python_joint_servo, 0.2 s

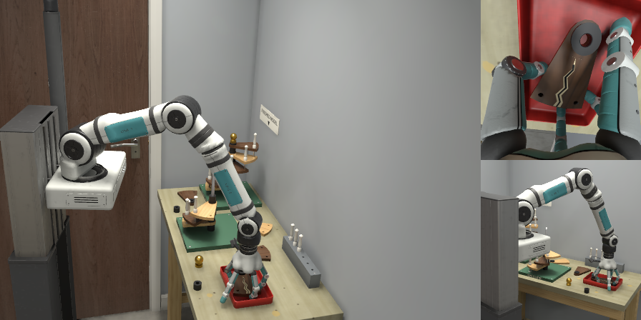R joints 16 61 90 2 29 13, 604 -150 3, 1 2 -100, 86 -51 0, 76, tips 0 -45 146, 100 -33 140, 29 38 146, -26 37 146, -100 -32 140. Torso joints 799. Base. Camera 409 -1472 1017, 10 92 -38, 99 -8 7
arm.servo_j([0.279, 1.057, 1.565, 0.039, 0.511, 0.221])
arm.gripper.move(0.076)
arm.move_thumb(0.000, -0.045, 0.146)
arm.move_index(0.100, -0.033, 0.140)
arm.move_middle(0.029, 0.038, 0.146)
arm.move_ring(-0.026, 0.037, 0.146)
arm.move_little(-0.100, -0.032, 0.140)
torso.move(0.799)
base.move(0.000, 0.000, 0.000)

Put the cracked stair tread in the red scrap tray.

arm.servo_j([0.280, 1.063, 1.562, 0.040, 0.507, 0.219])
arm.gripper.move(0.062)
arm.move_thumb(0.000, -0.025, 0.140)
arm.move_index(0.100, -0.032, 0.140)
arm.move_middle(0.016, 0.022, 0.140)
arm.move_ring(-0.014, 0.025, 0.141)
